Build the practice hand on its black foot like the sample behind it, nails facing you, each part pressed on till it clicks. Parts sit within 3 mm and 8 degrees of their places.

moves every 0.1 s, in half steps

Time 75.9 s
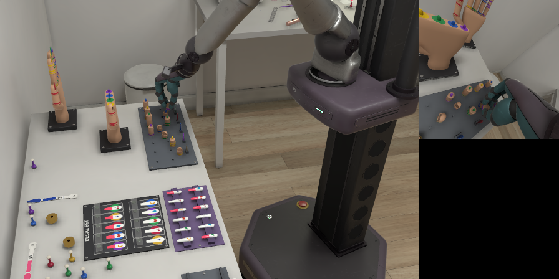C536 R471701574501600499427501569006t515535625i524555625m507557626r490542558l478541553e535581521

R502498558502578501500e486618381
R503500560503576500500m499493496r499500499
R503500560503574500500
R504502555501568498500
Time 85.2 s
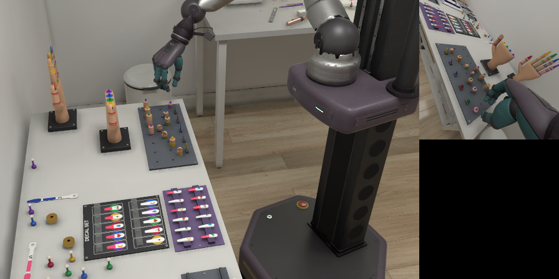C536 R471696592500600501433500425020t515529625i523564625m506565625r490540566l479539560e564606636

R501504498497430500500
R502512497498448499500e477566515
R501520496500466500500
R502520497500482500500
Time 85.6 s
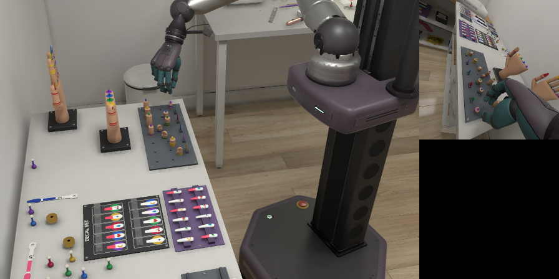C536 R471698592500600500458500409020t515529625i523564625m506565625r490540566l479539560e561619640

hold
R501504498
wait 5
R500498497
hold
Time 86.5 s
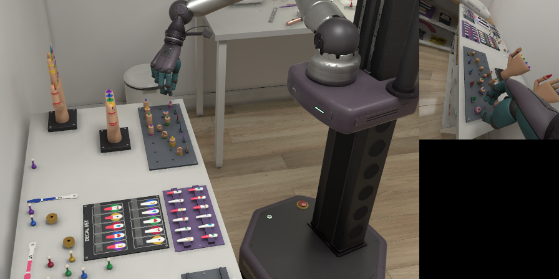C536 R471699592500600500460500408020t515529625i523564625m506565625r490540566l479539560e560621640

hold
R501500498
hold
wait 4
R501498498500508500500
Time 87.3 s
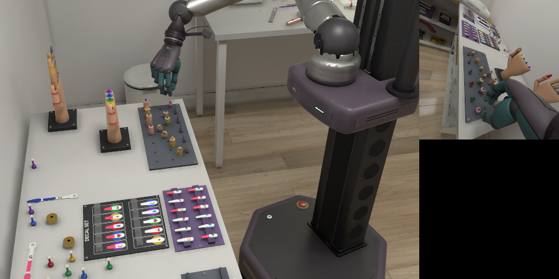C536 R471699592500600500460500408020t515529625i523564625m506565625r490540566l479539560e560621640

R501496498500516500500
R501494498500528500500
R502492497500540500500
R501488498500554500500
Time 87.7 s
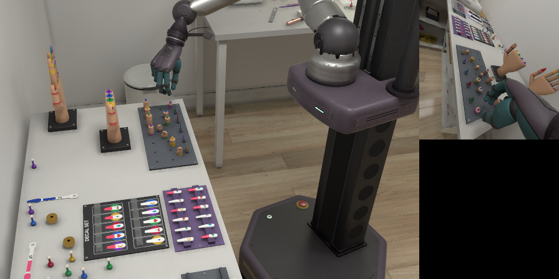C536 R471699592500600500447500415020t515529625i523564625m506565625r490540566l479539560e562617640

R503488500500564500500
R503488500502572501500
R502490497502572501500
R501492496500566500500
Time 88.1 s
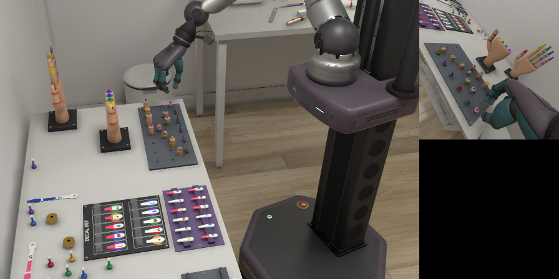C536 R471697592500600500418500443020t515529625i523564625m506565625r490540566l479539560e563599633

R501500498500556500500
R501508498500538500500
R501514498502522501500
R500512500500510500500
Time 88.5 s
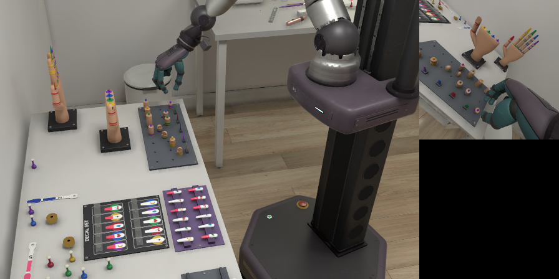C536 R471698591500600500406500467020t515529625i523564625m506565625r490540566l479539560e557585621

R502506501500504500500
R502502501
hold
hold
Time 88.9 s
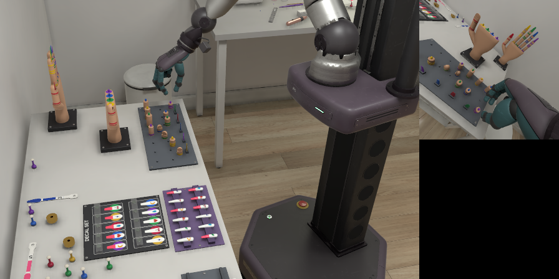C536 R471699591500600500405500468020t515529625i523564625m506565625r490540566l479539560e556585620

hold
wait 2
R501498498500508500500
R501498498500516500500
R501496498500528500500
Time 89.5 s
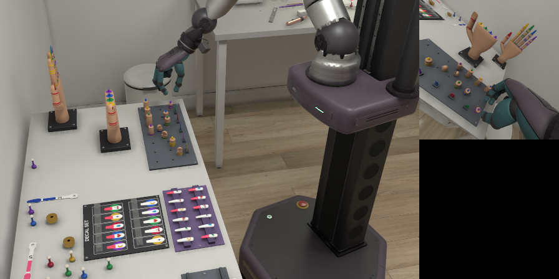C536 R471699591500600500403500474020t515529625i523564625m506565625r490540566l479539560e555583617

R501494498500540500500
R502490497500554500500
R501486498502566501500e438434328
R500484500502570501500e443448321
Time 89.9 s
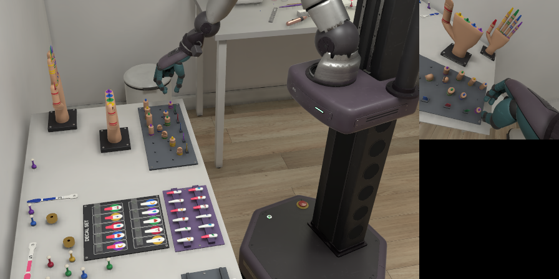C536 R471698591501600499400501506020t515529625i523564625m506565625r490540566l479539560e546572596

R500484503502572501500e451468327
R500490503502566501500e459486343
R500498503503556500500e462500360
R500508500503540500500
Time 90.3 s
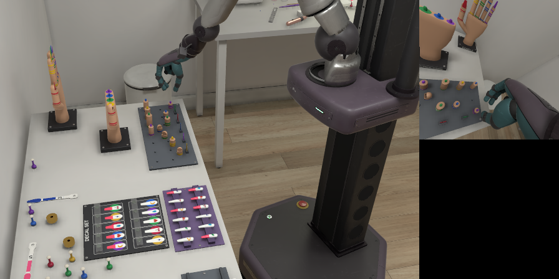C536 R471697591500600499409500543020t515529625i523564625m506565625r490540566l479539560e539568569

R500516500503524500500
R502514501
hold
R503502502500502500500
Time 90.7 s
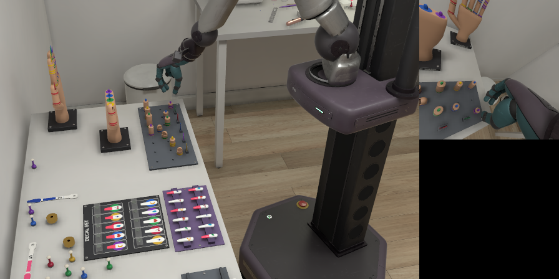C536 R471699591500600500413500549020t515529625i523564625m506565625r490540566l479539560e535570561

hold
hold
hold
hold
hold
R503500500
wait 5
R502498501500508500500
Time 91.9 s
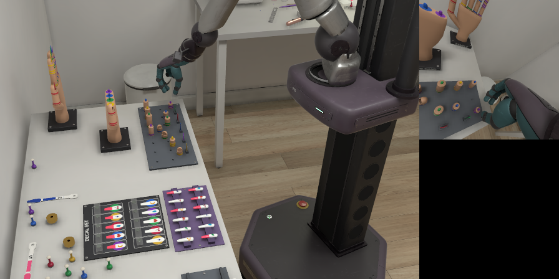C536 R471699591500600500413500549020t515529625i523564625m506565625r490540566l479539560e535570561

R502498501500516500500
R502496501500528500500
R503494500500540500500
R503492500500550500500
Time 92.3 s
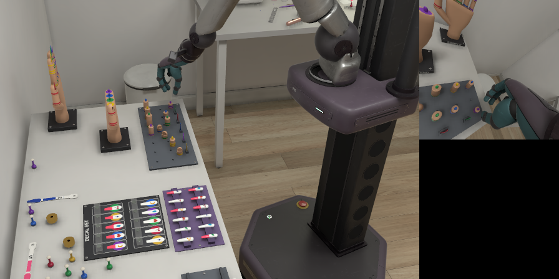C536 R471699592501600500421501562020t515529625i523564625m506565625r490540566l479539560e532573549

R501490498500554500500
R498488499502560501500e490612301
R497486500502566501500
R497486500502566501500
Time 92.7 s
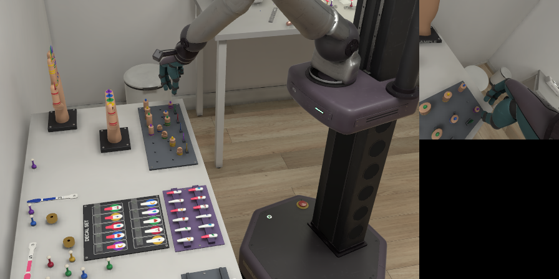C536 R471698591501600499448501585020t515529625i523564625m506565625r490540566l479539560e530589517

R497492500503560500500
R500502500503548500500
R502514501502532501500
R503516502500516500500
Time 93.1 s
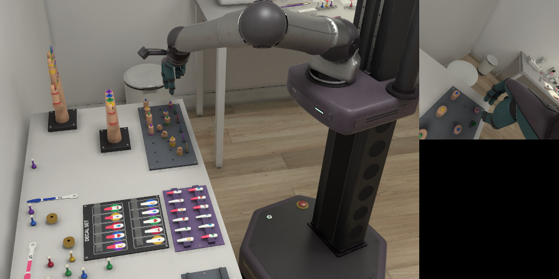C536 R471698591500600500476500597020t515529625i523564625m506565625r490540566l479539560e529608502

R502512504
R502506504500502500500
hold
R502500501
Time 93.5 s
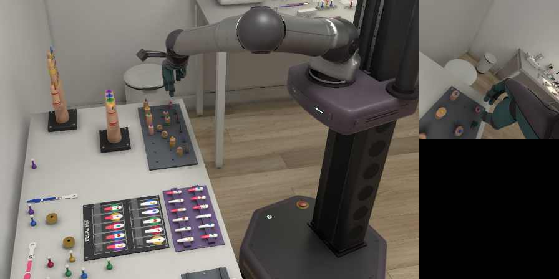C536 R471699591500600500479500598020t515529625i523564625m506565625r490540566l479539560e529610501

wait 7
R500498503
hold
hold
R500498503500508500500
R502496501500520500500
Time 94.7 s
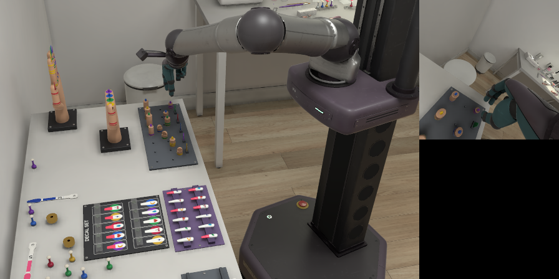C536 R471699591500600500481500598020t515529625i523564625m506565625r490540566l479539560e528610501

R500492500500536500500
R500490500500548500500
R500486503500564500500
R500486503500572500500
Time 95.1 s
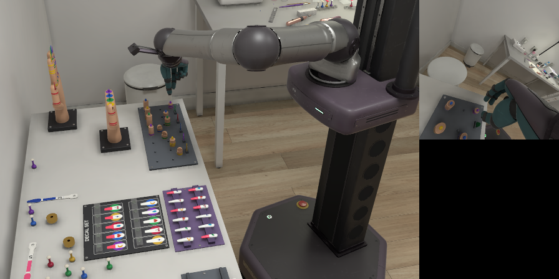C536 R471697591500600500512500599020t515529625i523564625m506565625r490540566l479539560e527619499

R502490504500572500500e463556520
R502498501500564500500
R502508501500548500500
R502516501498530499500
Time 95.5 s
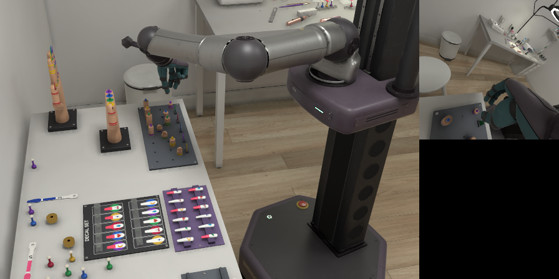C536 R471697591500600501546499589020t515529625i523564625m506565625r490540566l479539560e521627502

R503514502
R502508501
R502502501500502500500
hold
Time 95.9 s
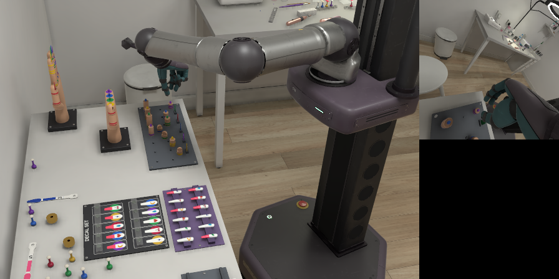C536 R471699591501600500549500587020t515529625i523564625m506565625r490540566l479539560e520629504

hold
hold
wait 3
R502500501499472502500
R500502500499444502500
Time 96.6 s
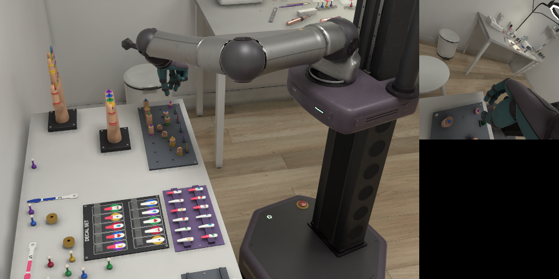C536 R471699592500600500542500591020t515529625i523564625m506565625r490540566l479539560e520628503

R503506500499432502500
R503512500502438501500e528472479
R502518501502460501500e517486487
R502524501e505506494
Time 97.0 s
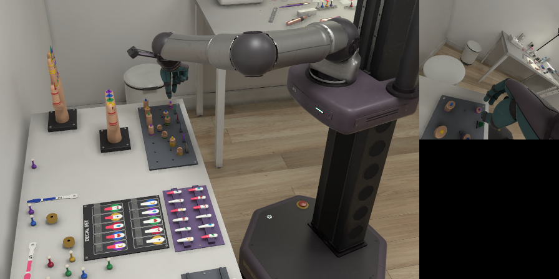C536 R471702591500600500511500599020t515529625i523564625m506565625r490540566l479539560e525623499

R500524500
R502524501
R502518501
R500512503
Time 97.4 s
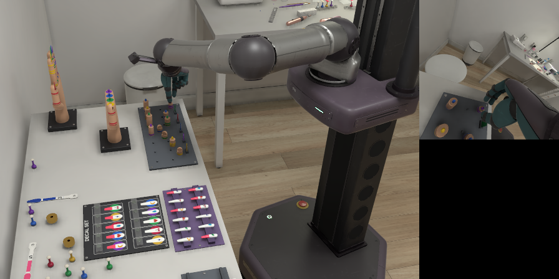C536 R471705591499600500510500600020t515529625i523564625m506565625r490540566l479539560e525625499

hold
hold
hold
Rt500506500i500495500m500495500
hold
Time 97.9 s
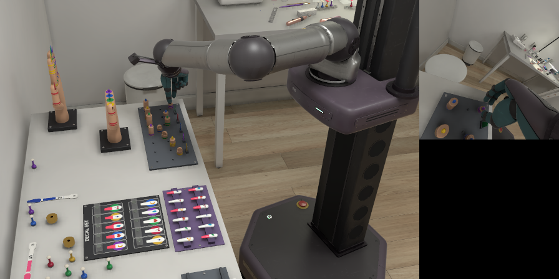C536 R471706591499600500510500600015t515532625i523562626m506562625r490540566l479539560e524625499

Rt500506500i500494500m500495500
Rt500506500i500494500m500495500
Rt500506500i500494500m500495500
Rt500506500i500494500m500495500
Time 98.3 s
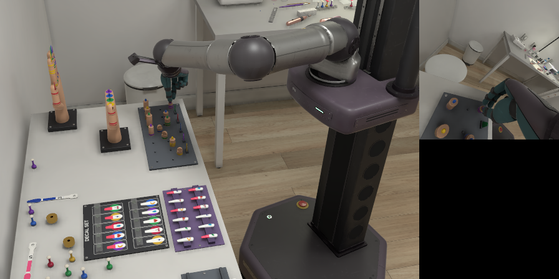C536 R471706591499600500510500600001t515539625i524555626m506556626r490540566l479539560e524625499

Rt500505500i500495500m500494500
Rt500504499i500498499m500499499
Rt501508497i499496498m500497498r500500498l500501498
R502500501t501509497i499496498m499497498r500500497l501500497
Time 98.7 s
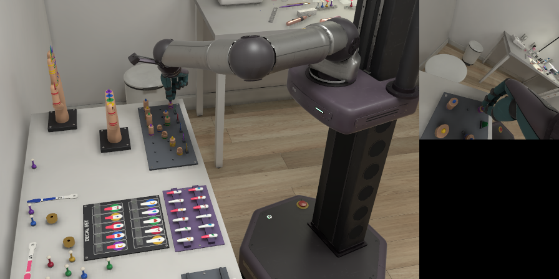C536 R471706591499600500510500600000t515544624i524552625m507553625r490540565l479539559e524625499

Rt501505498i500497499m500497499l501500497
Rr500500497l500500497
Rl500501498
R502494501r500501498
R502484501500498500500
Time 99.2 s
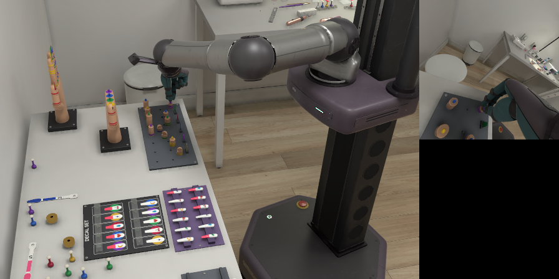C536 R471706591499600500510500600000t515543624i524551625m507553625r490541562l479540555e524625499

R502472501500492500500
R502460501500484500500
R502454501500478500500
R502452501500474500500
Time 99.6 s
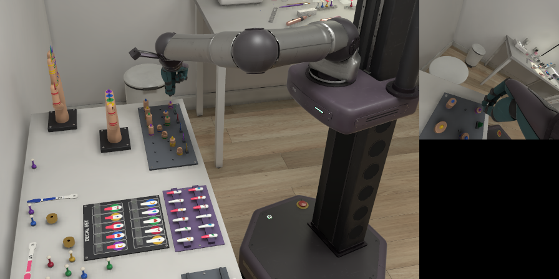C536 R471700591500600500502500600000t515543624i524551625m507553625r491541561l479540555e526620499

R502458501500474500500
R502468501501478498500
R502478501501486498500
R502488501500492500500
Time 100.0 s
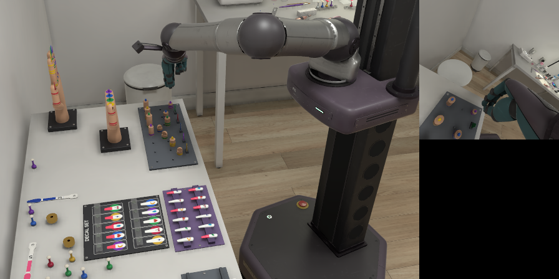C536 R471694591500600501488500599000t515543624i524551625m507553625r491541561l479540555e529612499

hold
hold
hold
hold
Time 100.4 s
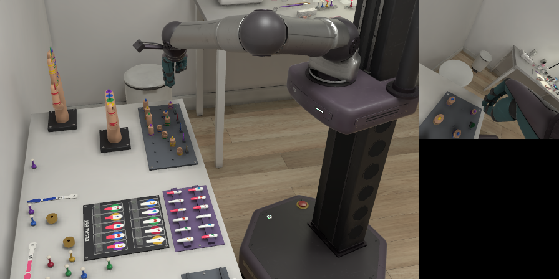C536 R471693591500600500487500599000t515543624i524551625m507553625r491541561l479540555e529611500

B495504500
B485510500
R504498501 B474518500
B465525500
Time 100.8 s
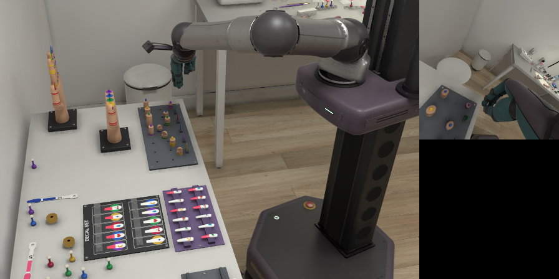C536 R480694590500600500487500599000t515543624i524551625m507553625r491541561l479540555e536611499

B457530500
B452533500
B449536500
B449536499
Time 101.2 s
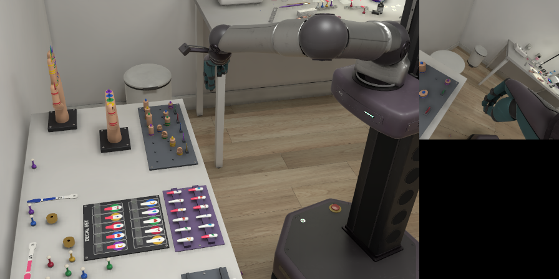C536 R506694586500600500487500599000t515543624i524551625m507553625r491541561l479540555e561611495

B450535499
B454532500
B459528500
B467523500
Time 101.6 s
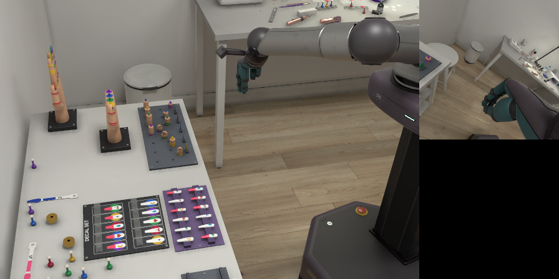C536 R530693583500600500487500599000t515543624i524551625m507553625r491541561l479540555e586611492

B476517500
B487510500
hold
hold
